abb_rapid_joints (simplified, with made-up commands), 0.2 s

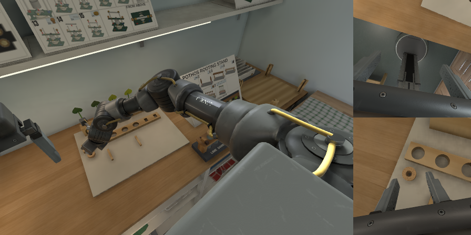R joints 77 9 -110 67 -34 -20 -64, 691 -37 974, 51 25 -82, 45 -89 0, 50. L joints 145 11 -113 121 -51 41 -157, 380 76 1349, 0 0 -100, 0 -100 0, 110. Torso joints 919. Base. Head -40 46. Camera 112 -51 1616, 53 -45 -72, -64 -77 0
T_ROB_R: MoveAbsJ [77.3,9.3,-110.1,66.8,-34.0,-20.5,-64.1], v10, fine, tool0;
T_ROB_R: g_MoveTo 49.8;
T_ROB_L: MoveAbsJ [145.3,11.4,-113.1,121.3,-50.7,40.6,-156.8], v10, fine, tool0;
T_ROB_L: g_MoveTo 110.0;
Set_torso [919.4];
Set_base [0.0,0.0,0.0];
Set_head [-40.0,46.1];

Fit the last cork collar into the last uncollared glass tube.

T_ROB_R: MoveAbsJ [74.2,4.4,-111.0,56.5,-31.3,-17.1,-66.9], v300, fine, tool0;
T_ROB_L: MoveAbsJ [145.3,11.3,-113.0,121.3,-50.6,40.6,-156.6], v10, fine, tool0;
